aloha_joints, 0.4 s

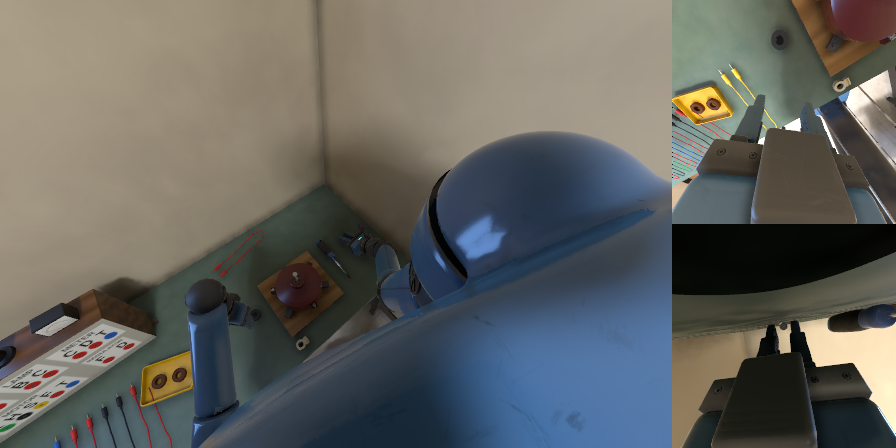R joints 45 11 42 81 -45 67, 507 -427 18, 85 14 -51, -16 99 0, 20. L joints -26 1 110 0 -111 -20, 397 64 196, 0 1 -100, -72 -70 0, 52. Torso joints 817. Base. Camera 86 -44 951, 44 -35 -83, -62 -78 0
[-0.451, 0.015, 1.927, -0.005, -1.944, -0.351, 0.56, 0.793, 0.199, 0.724, 1.422, -0.787, 1.163, 0.21, 0.817, 0.000, 0.000, 0.000]

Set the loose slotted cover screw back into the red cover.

[-0.450, 0.016, 1.926, -0.005, -1.944, -0.352, 0.56, 0.792, 0.205, 0.714, 1.420, -0.792, 1.159, 0.13, 0.817, 0.000, 0.000, 0.000]
